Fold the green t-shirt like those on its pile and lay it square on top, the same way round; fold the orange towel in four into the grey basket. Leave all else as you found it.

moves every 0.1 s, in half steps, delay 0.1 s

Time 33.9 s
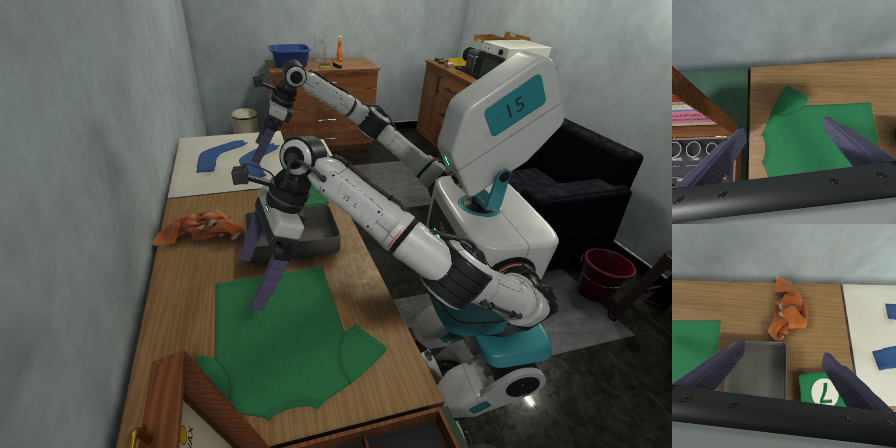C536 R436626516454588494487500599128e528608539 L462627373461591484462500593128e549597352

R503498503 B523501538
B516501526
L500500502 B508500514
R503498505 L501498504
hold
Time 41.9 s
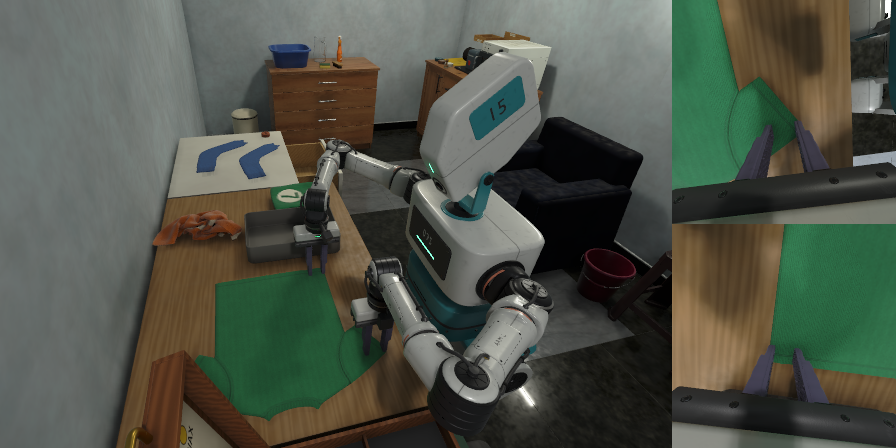C536 R489703466499600500403499475030e504635540 L530703396500600500597500526035e551629324

R495506497500500498490 L493504498500500500490
R496506499 L491504498
R496506499500498500494 L491504498500500500490
R493506498 L491504498500500500490
R494506499500500500496 L493504498500500500495
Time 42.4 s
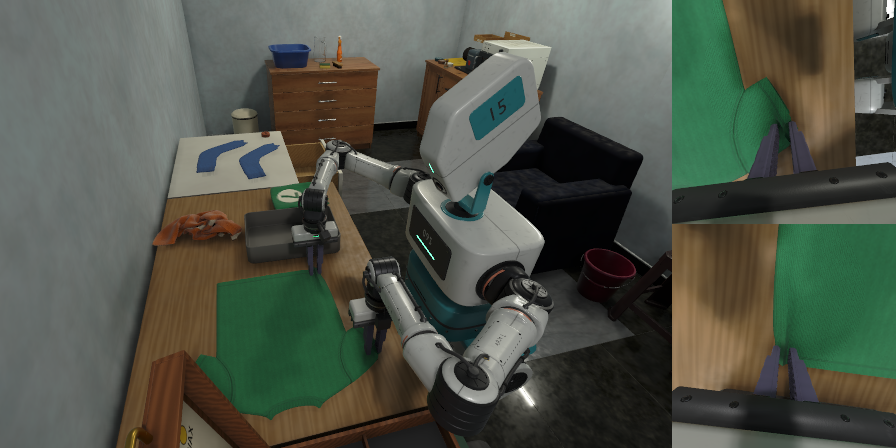C536 R488703466500600500403500474014e504636540 L529703396500600500597500526016e550629324

R494506499 L493506498
R494506499500500498497 L493506498498500500496
R491506498 L491504496
R494506499 L491504496
L493506498500500500495
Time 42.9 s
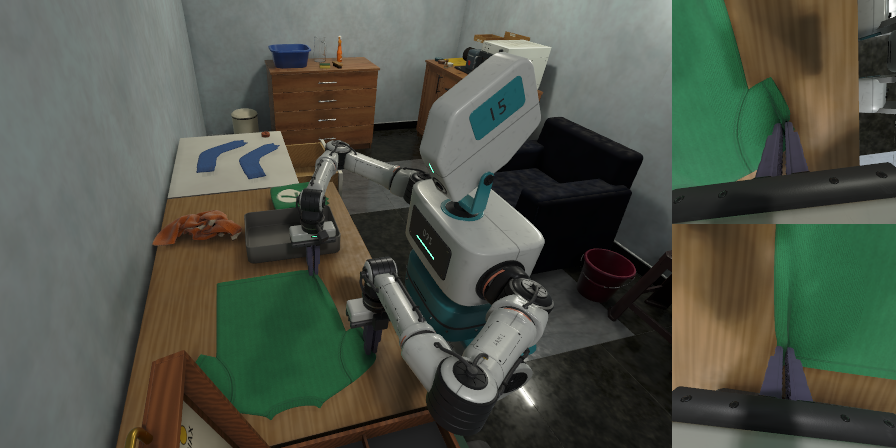C536 R487703466500600500403500474006e503636539 L527703395500600500597500526005e550629324

hold
hold
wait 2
R496504501 L498494499
R496500501 L498482499
R498494499 L496472499
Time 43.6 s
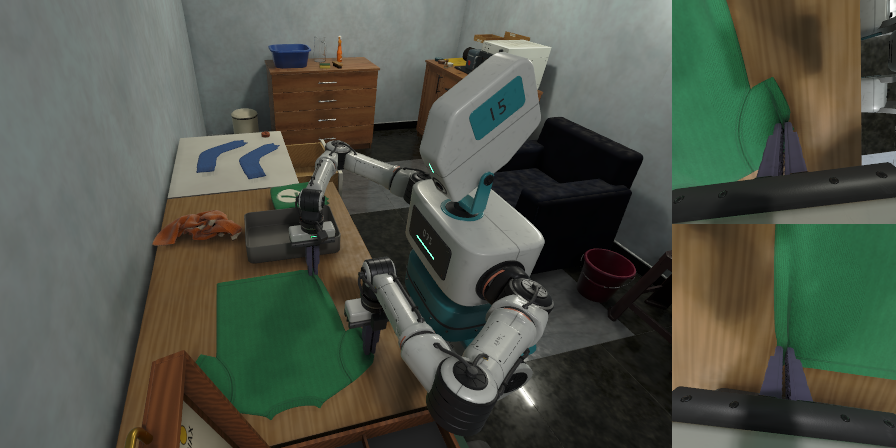C536 R486703466500600500403500474006e503636539 L526702395500600500597500526004e550629324

R498490499 L491468498
R496490499 L489466497
R494488499 L484462496
R493486498 L480462495
R493486498 L476462494
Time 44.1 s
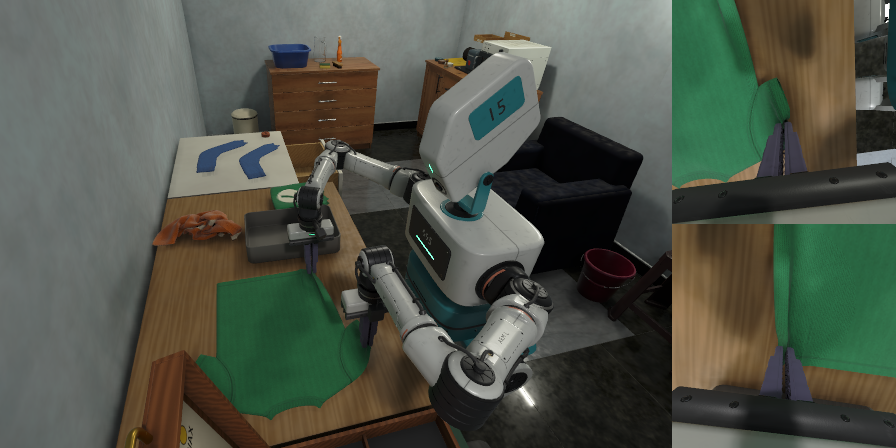C536 R485701465500600500403500474006e503635539 L524693394500600500597500526004e551625324

R489488499 L469462491
R487488497 L463462491
R486488495 L458466488
R484490496 L452470487e493486512
R483490496 L447474484e491486515
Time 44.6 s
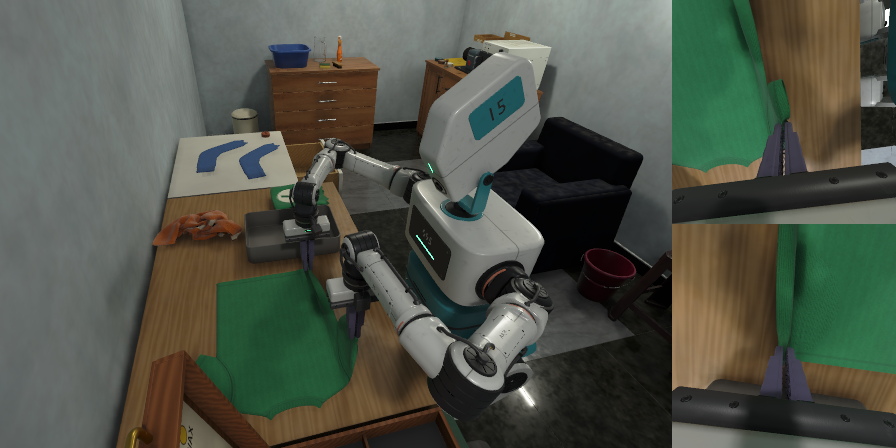C536 R482697465500600500403500474006e502634537 L515683392500600500597500526004e550622326

R482492494 L442478483
R480494495 L440486484
R480496495 L438492484
R480498495 L438498482
R480500495500500502500 L438502482
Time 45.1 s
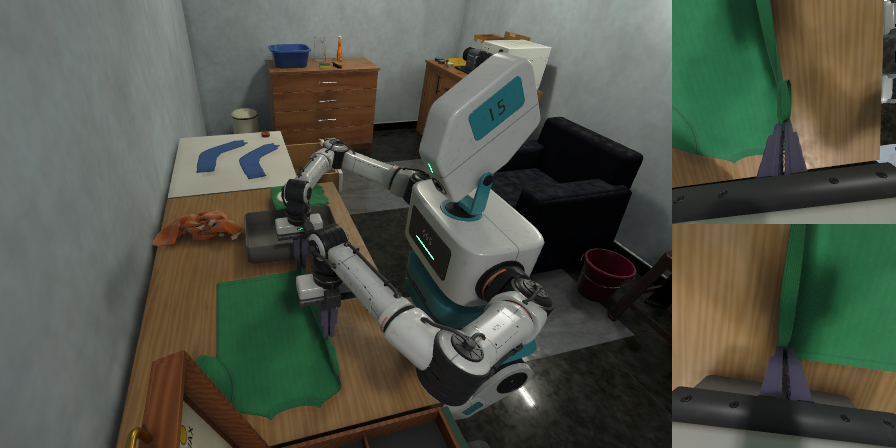C536 R477695463500600500403500474006e501633534 L499678387500600500597500526004e546621330

R480502495 L438510482
R480506495 L440516484e481504521
R480508495 L445522485
R484508496 L449524486
R484508496 L456530488
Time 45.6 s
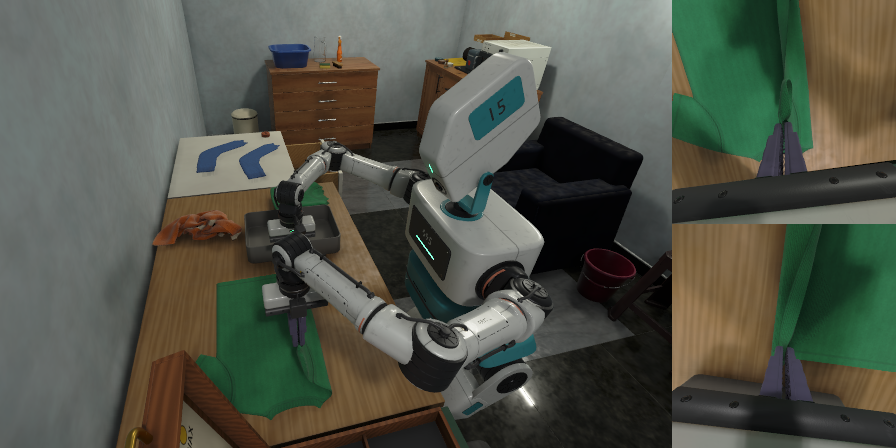C536 R472696462500600500403500474006e499633531 L482681383500600500597500526004e540623336

R487508497 L460534489
R489510499 L467536490
R491512498 L473536492
R493512498 L478536495
R495510497 L483536496
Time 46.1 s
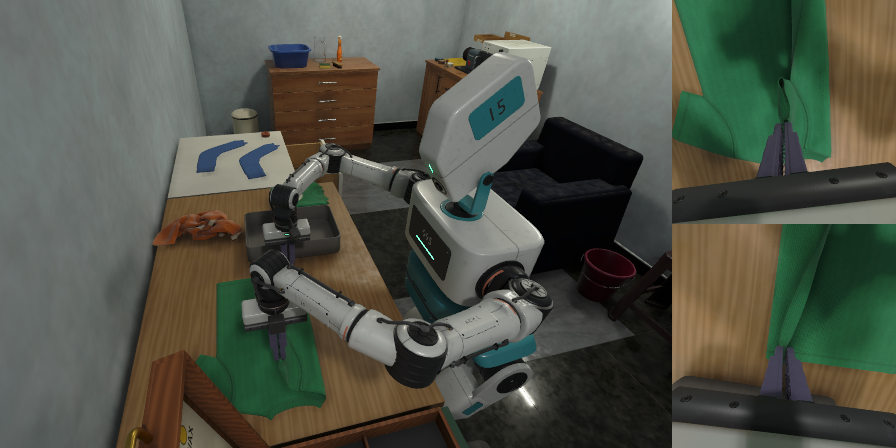C536 R468698461500600500403500474006e498635530 L472690380500600500597500526004e536628341

R496510499 L489534497
R496510499 L493532498
R498510499 L496530499e495508503
R500508500 L498526499
L498514500
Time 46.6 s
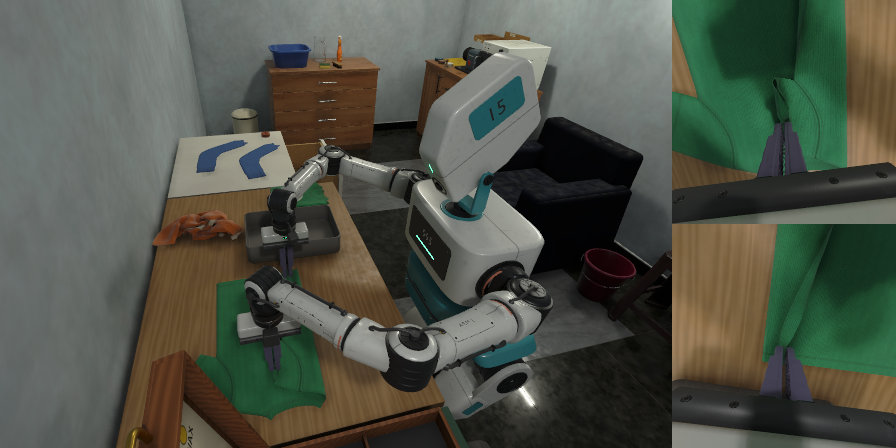C536 R467701460499600500403499474006e498636529 L469700379500600500597500526004e534633342

hold
hold
R500504500
R500504500500500498510 L500500498500500500512
R500502500
R500500500500500500522 L498498499500498500524
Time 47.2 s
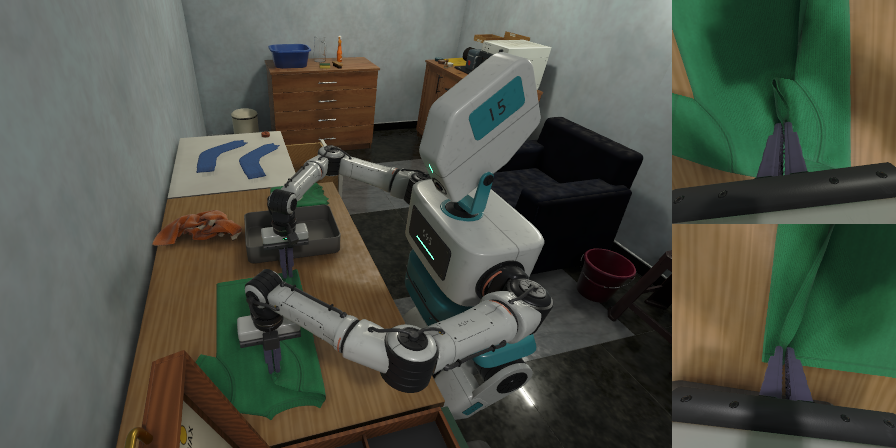C536 R467702460500600500403500474006e498636529 L469701379500600500597500526004e534633342

R493498498e499492496 L493498498
R487496497500500500506 L487498497500500500520
R484498496 L485498498
R484498496 L485498498
R483496496 L483496496
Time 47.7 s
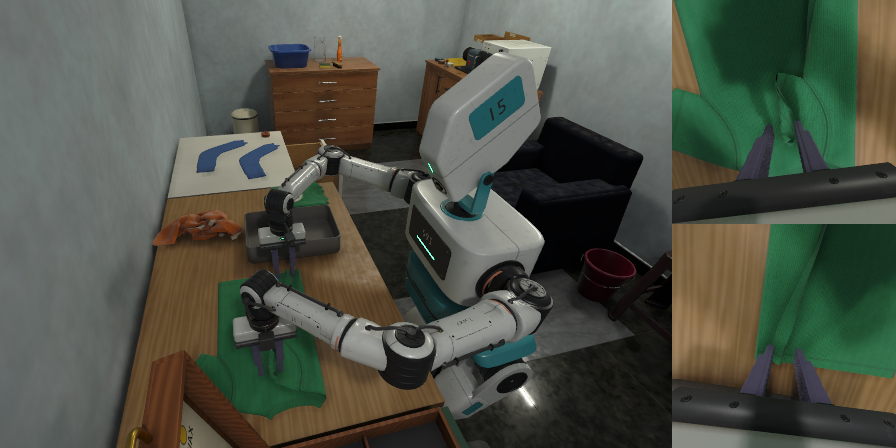C536 R465701460500600500403500474034e497635528 L466701379500600500596500526034e533633344

R478496495 L480496495
R474494494 L474494494
R471488493 L471490493
R473480492498504500500 L474480494504492501500
R475474492494508499500 L476470496509484504500
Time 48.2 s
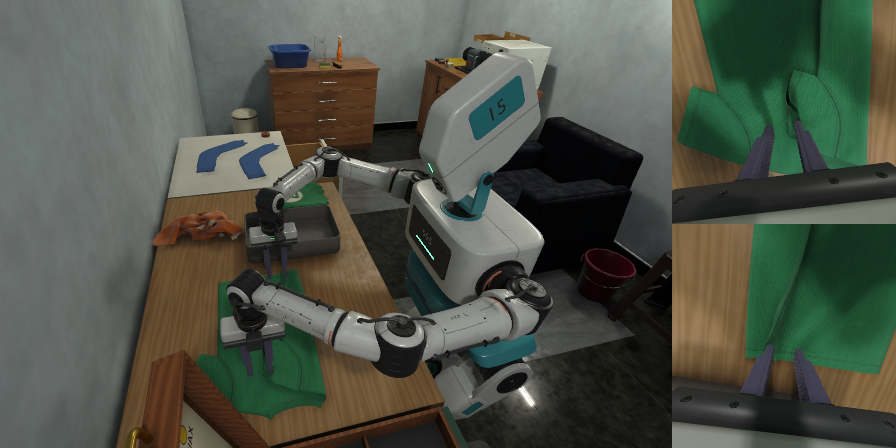C536 R459699458500600500403500474034e496635524 L460699377500600500597500526034e530634349

R477470491491510498500 L476466496512480505500
R477470491491510498500 L476466496512478507500
R473474490492510500500 L474470494512478507500
R473476490489510499500 L471474493512478505500
R471484491489510499500 L472482495514478505500
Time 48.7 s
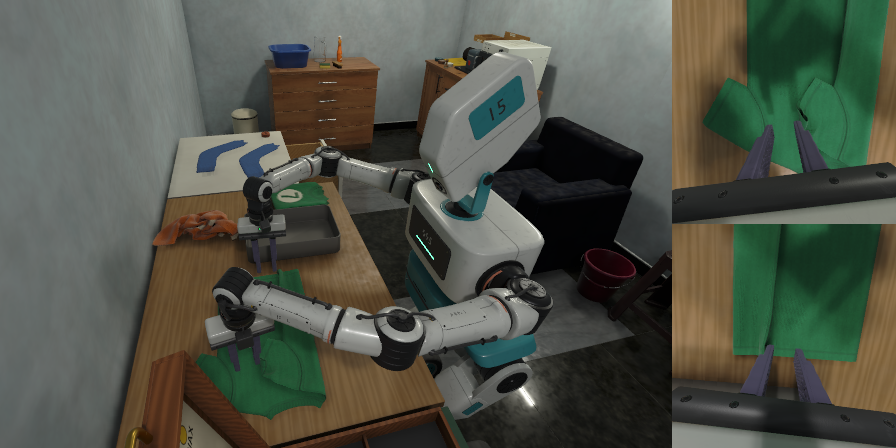C536 R452692456501600493402500483034e495633521 L453690376494599510590501544034e530632351

R469490489491512498500 L470488495514476507500
R468496485490512500500e497496488 L467494490513476509500
R464500486488514501500 L465500490511476512500
R462500489488514501500 L462502489510476514500
R461502485490514500500 L460502487510476514500e505500486
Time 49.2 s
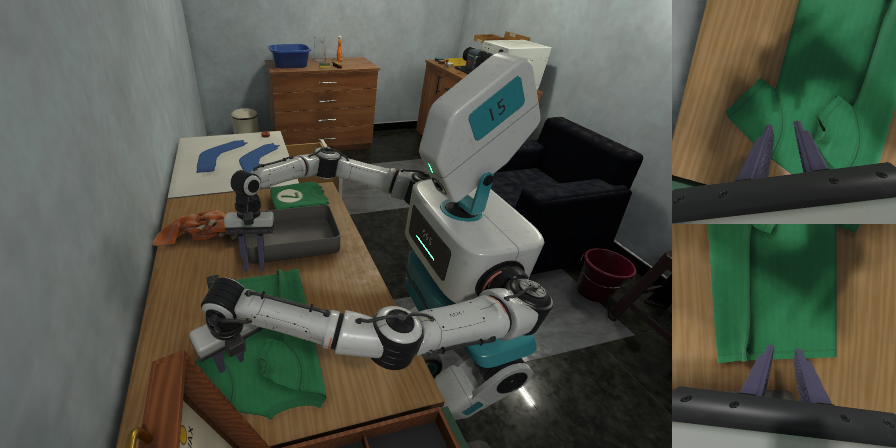C536 R443689453501598482400500494034e494633518 L445687374484597520578500563034e530633351

R459504483490514500500 L459504485511476512500e506502492
R459504485488514501500 L460502487511476512500e501510496
R460506487488514503500 L460504487509476512500
R462508487488512503500 L462506487510476514500
R464506486490512500500 L464506488510478514500
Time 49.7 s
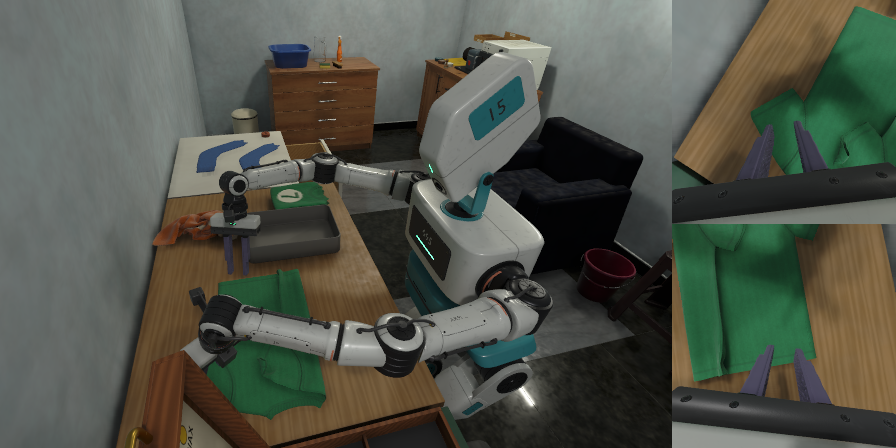C536 R432690449498596472400500507034e493636513 L434688370468592524561501579034e530635349

R466508488490512500500 L467508490509478512500
R471512491490512502500 L469510493509480510500
R474516494492510502500 L474516494508484508500
R476530496496506501500 L480536495
R483546496 L482554494500498502500
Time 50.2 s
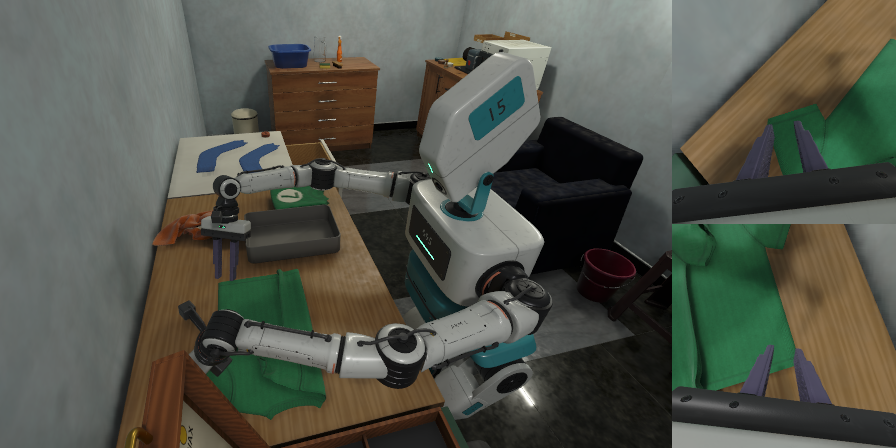C536 R423693446494593464402500518034e492639509 L425691368454585524545499589034e531639347

R491534498 L489540499
hold
hold
hold
R498502500500500500494 L500502498
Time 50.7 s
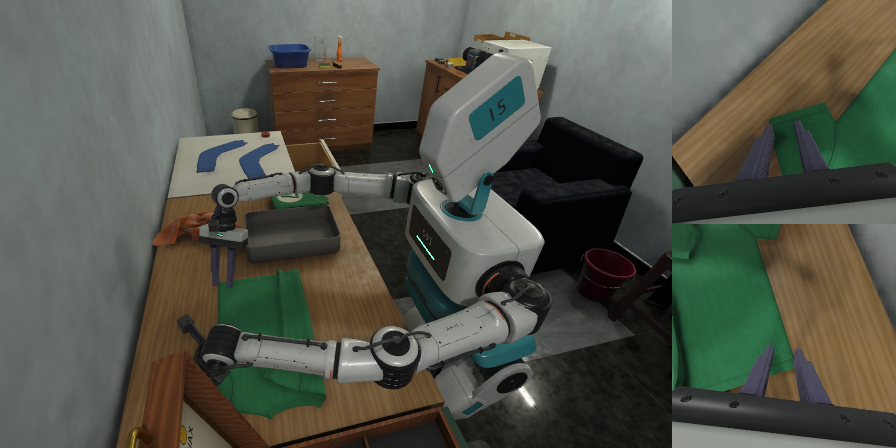C536 R421699446493593463402500519034e491642506 L423699367453585524544499590034e530643349

R500508500 L500508500
R502514501 L500516500
R503516503 L500518500
R503514503 L500514500
R502512501 L500512500
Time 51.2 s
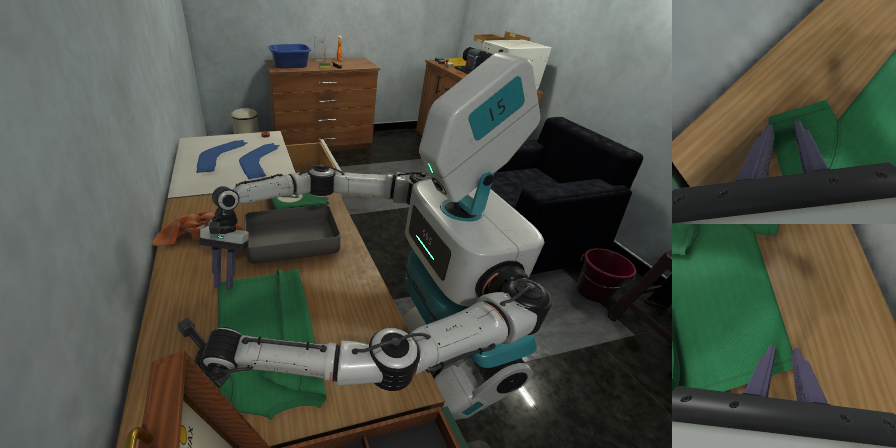C536 R421702446493593463402500519028e491643507 L423701367453585524544499590034e530645349

R500514500 L500514500
hold
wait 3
R500512502
hold
R500512500
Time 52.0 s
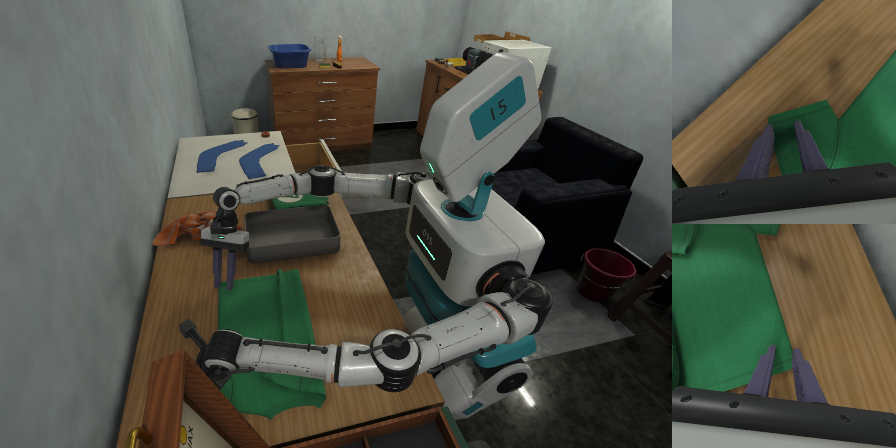C536 R421702446493592463402500519028e491644508 L423702367452584524544500590034e530645349

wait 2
R502512501502500500496 L500512502500500498494
L501512504
R504510499501500498492 L503512505500500498490
R506510499 L504512507
R504510499500500500497 L503512505500500498494
R504512501 L504512507
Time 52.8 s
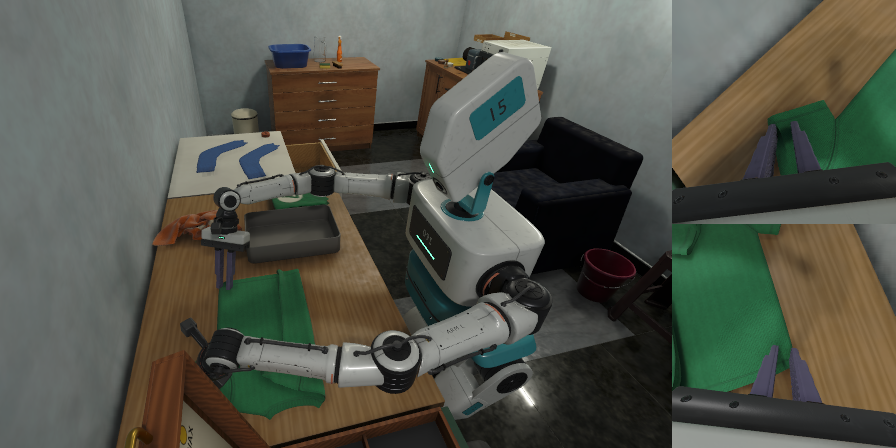C536 R422702446493593463402500519019e491644508 L423702368452584524544500590023e530645348

R504512501502500500496 L503512505500500498495
R506512499 L504512507
R506510499501500498494 L504512507500500498494
R510510500500498498494 L506512509500500498494
R508510500500500500495 L506512507
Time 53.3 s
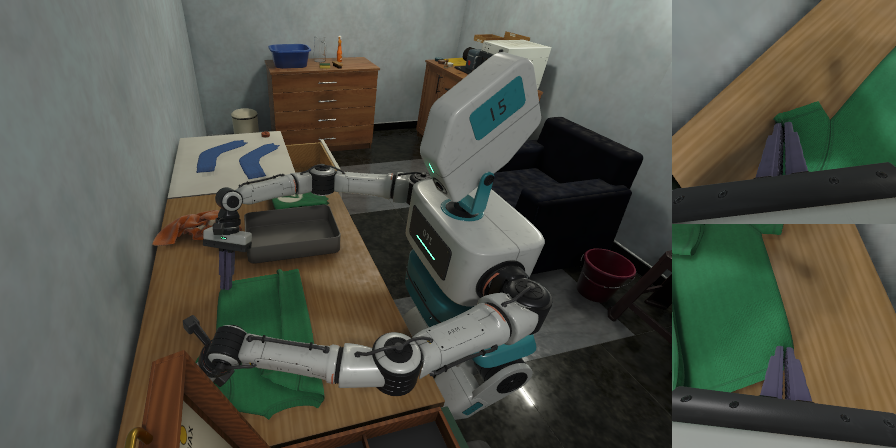C536 R423702445493593463402500519004e492644510 L424702370452584524543500590004e531645347

R504512501502500500500 L503512505500500498495
hold
hold
L502514501
hold
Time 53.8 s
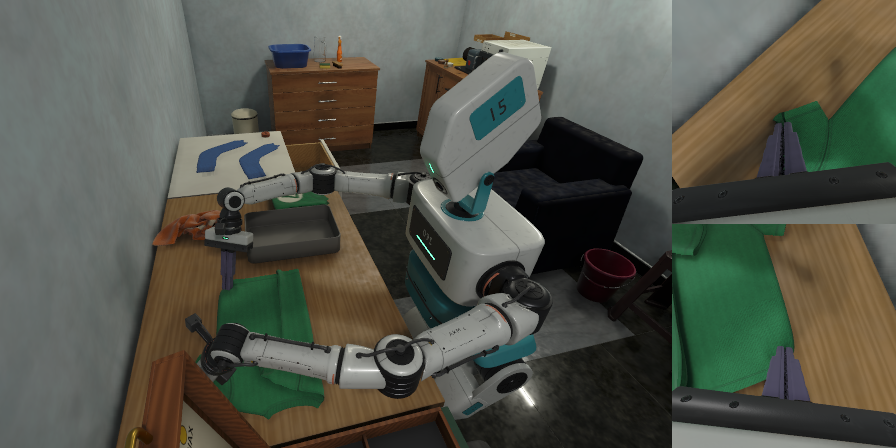C536 R424702445492592463402500519002e492644511 L424702370451584523543500590003e531645346

hold
R502508501504498501500 L502504501495508497500
R502504501505494503500 L505492503489512499500
R502500501505492505500 L505480503487514499500
R505498503506492507500 L507472502488516501500
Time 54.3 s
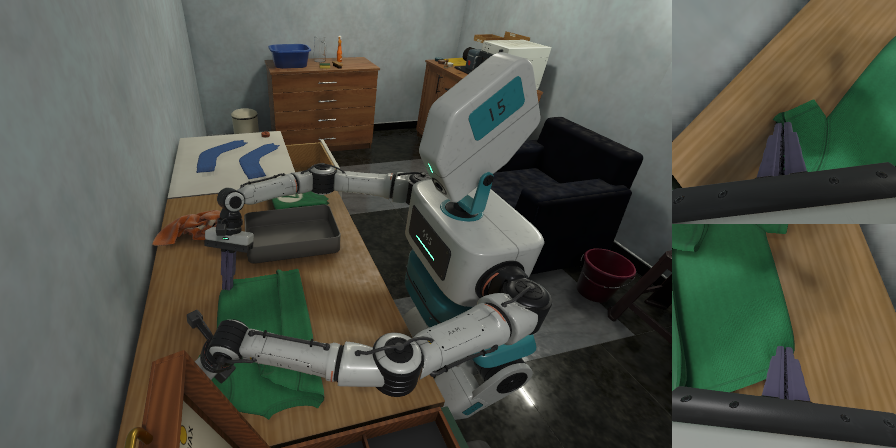C536 R424702445492593464401497516002e492644512 L425700371453586522548504587003e531644346

R505494503506492509500 L509470504486516501500
R504490501506492509500 L511470503484518502500
R506490501506492509500 L516468504484518502500
R509490502507492511500 L520470507484518502500
R509490502507490511500 L525468508484520502500
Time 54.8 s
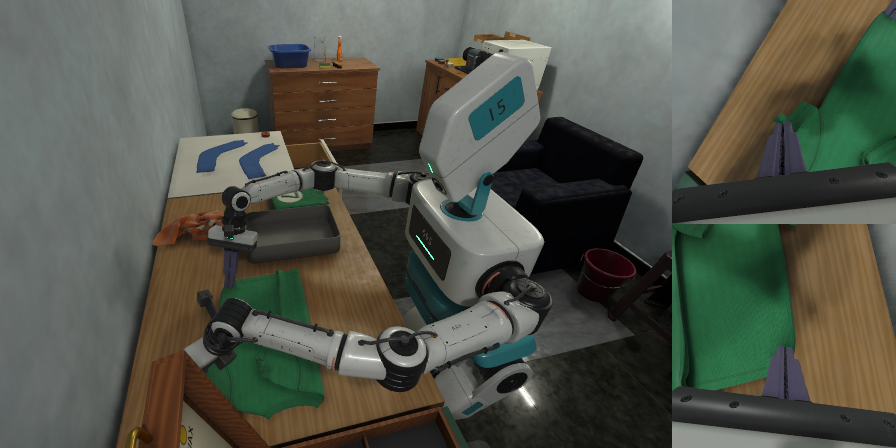C536 R426700446486594469401488508002e493642514 L428692372455588517562517577003e532639345

R509490504507490511500 L529470509482522500500
R513490503509490510500 L531472509482522500500
R516490504509490510500 L536474512482522500500e516472482
R516490504507488511500 L540474511482522502500e519472477
R516492504507488511500 L544476512482522502500e521474476
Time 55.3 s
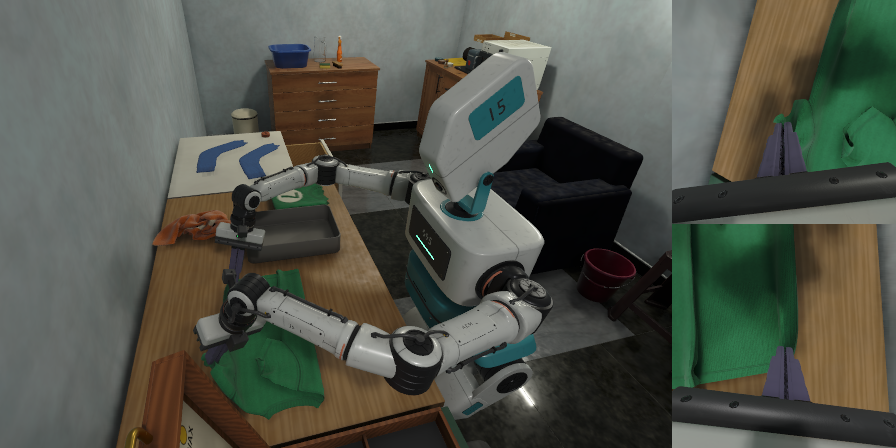C536 R429697447479594474403478497002e494640519 L437684374456589511575530559003e535632340

R518494506509488510500 L547482513480522501500
R520494505509488512500 L549484515480524501500
R518494506509490512500 L551488514480524501500
R518496506509490512500 L553494514480524501500
R518498506509488510500 L551498514480524501500
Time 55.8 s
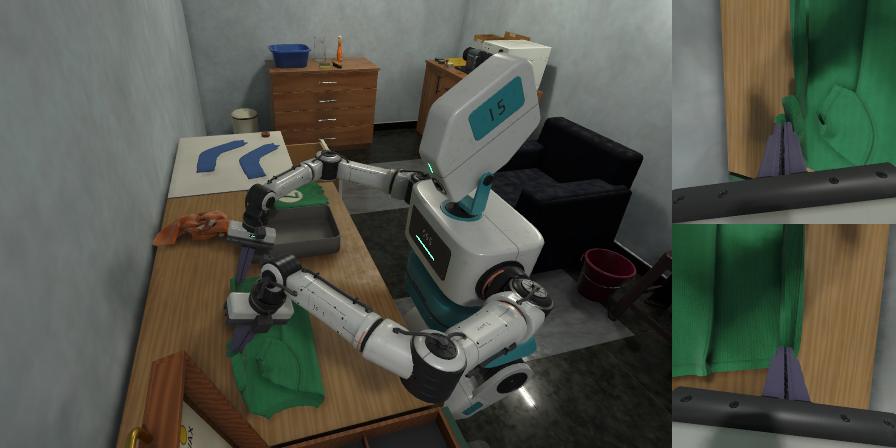C536 R434695448471593479407468485002e496638524 L450679378455589503585541534003e541626334

R520500505507488511500 L551502514480524501500
R520502505507488513500 L550506512480524501500
R518502506509488512500e508490515 L551510514482522500500e516486488
R518502506509490510500 L547514513482522500500e514486490
R518504506509490510500 L544518512480522501500
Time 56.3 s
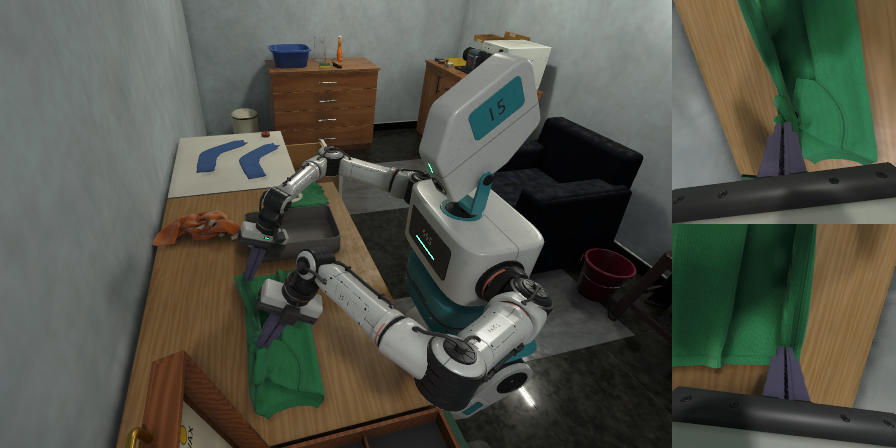C536 R439695450462591483413459472002e497636528 L464681382453588496588547506003e546623329

R516506504509488510500 L542524510480522501500
R514508505507488511500 L537524509482522500500
R512508505507490511500 L533526508482522500500
R511508503507490511500 L529528507482520500500
R509508502509490510500 L526530506484520500500
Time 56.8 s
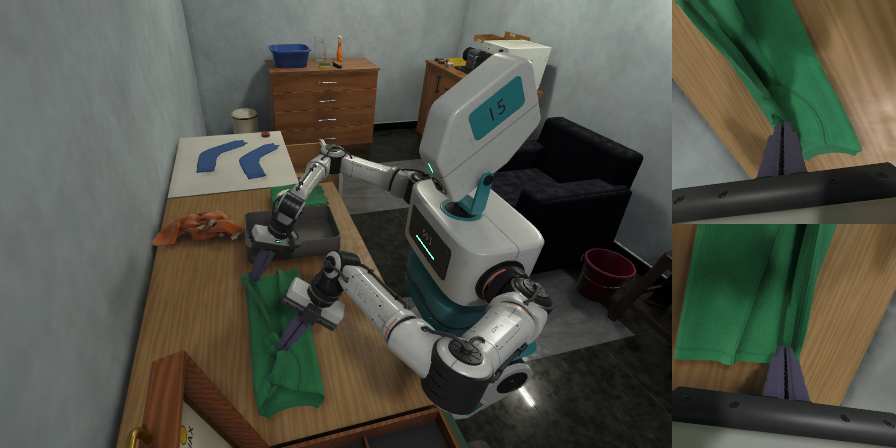C536 R443697451455588485421453460002e499636532 L475687385451586490586547479003e548622328

R509510502508492508500 L522532505484520502500
R507510502506492509500 L517532504484518502500
R505510503506492509500 L516530504486518501500
R505510503506492509500 L511528503486516501500
R502508501506492509500 L508528500486516501500
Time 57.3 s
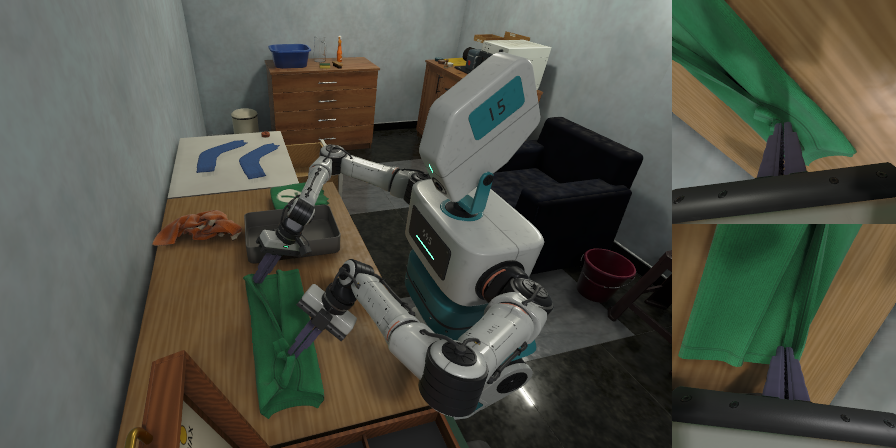C536 R445699452448585487429449451002e499637533 L480695386447584487579544457003e547624328

R502508501504492507500 L504528501488514501500e493500506
R500508500503494505500 L502524500490512500500
R500506500503496503500 L502514500494508499500
hold
hold
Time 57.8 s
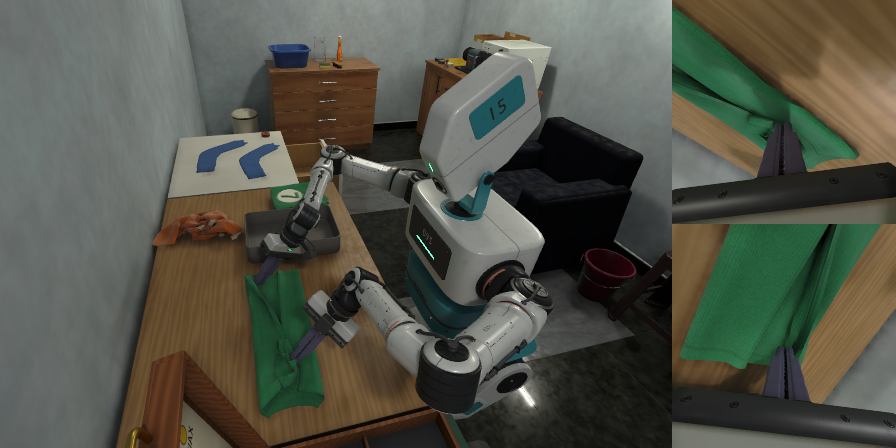C536 R446701452444582487435447445002e500638533 L481700386444582485573540445003e546625329

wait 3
R498498500 L495492497502494500500
R496494499 L488478495506490501500
R496490499 L482466494508488500500
R496488499 L478460493511488501500
R494490499 L474458494511486503500
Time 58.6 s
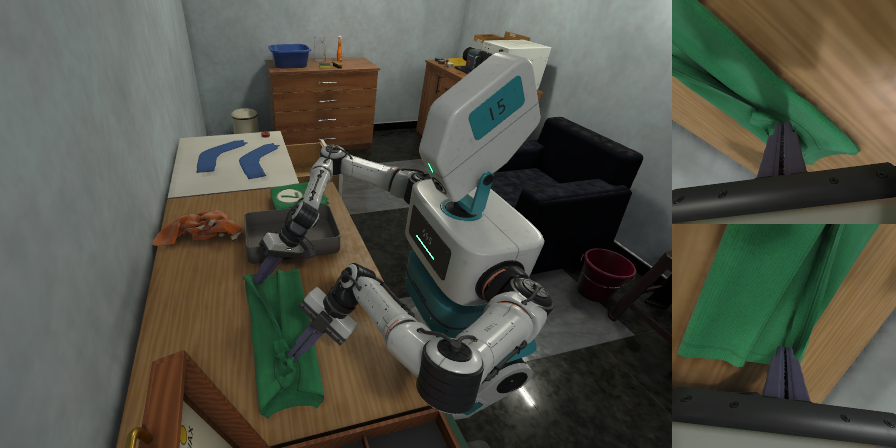C536 R445700452445582487435448445002e500637533 L479696385445582485576542451003e546624329

R493490498 L471460493511486503500
R493490498 L463460491511484501500
R491490498 L453460487513482501500
R489492499 L449462486513480501500
R489492497 L452466487513480501500
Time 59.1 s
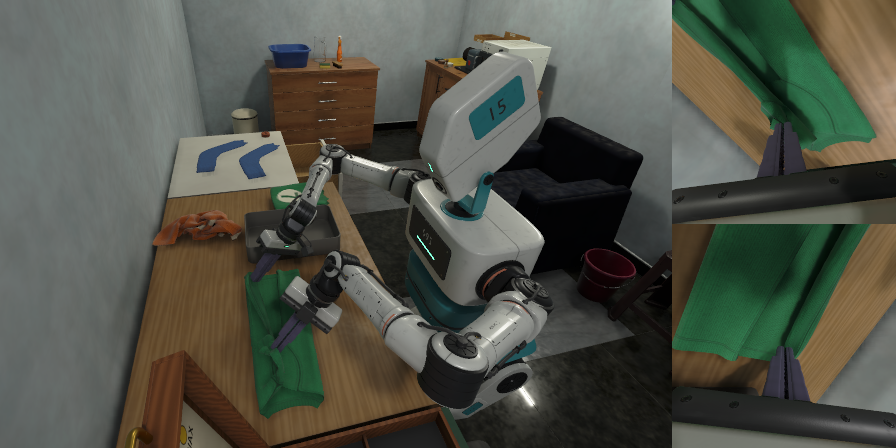C536 R443697451445582487435448445002e499636532 L469685383446583486582548468003e547621330

L471482493511484501500
R500500500 L498502499509488504500
R504504501 L522524505506492507500e508506490
R507508502 L539540509501494506500e509506487
R507510502 L539544509
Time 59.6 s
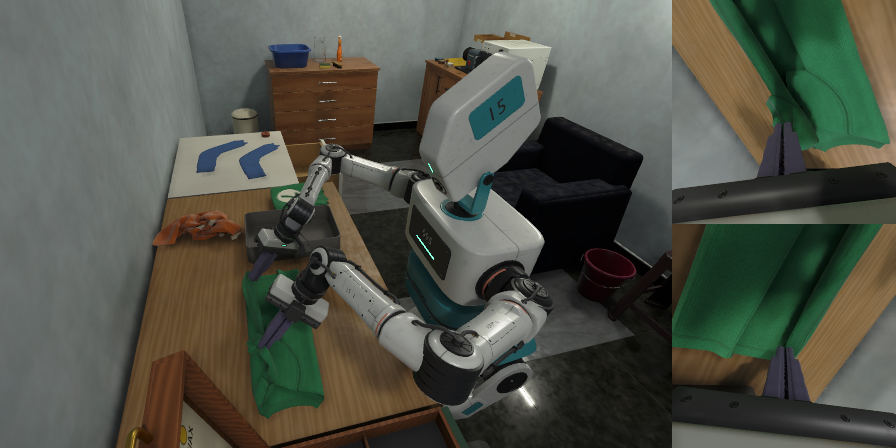C536 R442696451445582487435447445002e499636532 L464682381446583487584551484003e546622330

R507510502 L533544508500498500500
R506510501 L524544506
R504508501 L520540505
R502508501 L516536504
R500506502 L513532503
